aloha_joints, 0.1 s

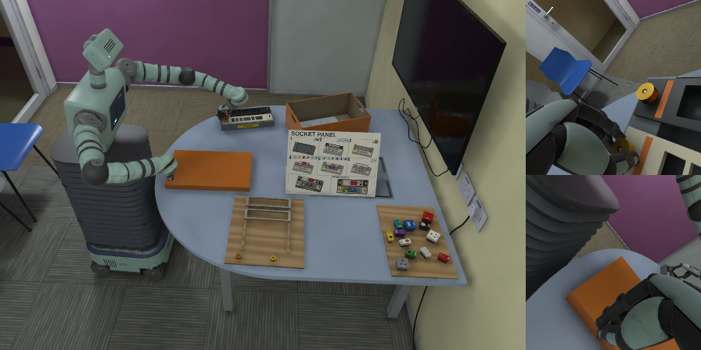R joints 74 86 -81 120 138 -56 -54, 379 -221 132, 0 1 -100, -17 99 1, 0, tips 13 35 104, 20 41 105, 5 41 105. L joints 73 43 -67 42 144 -148 -118, 530 352 59, 0 0 -100, 98 -22 0, 14, tips 21 -27 103, 20 -55 105, 5 -51 104. Torso joints 217. Base. Camera 874 -1530 1419, -5 73 -68, 100 8 2
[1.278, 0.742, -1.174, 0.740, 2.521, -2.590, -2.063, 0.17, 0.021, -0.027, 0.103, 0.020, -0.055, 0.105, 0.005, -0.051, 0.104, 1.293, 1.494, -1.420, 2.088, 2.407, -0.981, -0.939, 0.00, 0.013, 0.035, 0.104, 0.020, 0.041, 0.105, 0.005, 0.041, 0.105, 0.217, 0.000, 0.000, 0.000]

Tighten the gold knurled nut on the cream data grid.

[1.271, 0.756, -1.166, 0.784, 2.493, -2.592, -2.085, 0.00, 0.013, -0.058, 0.087, 0.018, -0.037, 0.099, 0.005, -0.038, 0.097, 1.292, 1.493, -1.420, 2.087, 2.406, -0.980, -0.938, 0.00, 0.013, 0.038, 0.103, 0.019, 0.039, 0.104, 0.006, 0.040, 0.104, 0.217, 0.000, 0.000, 0.000]
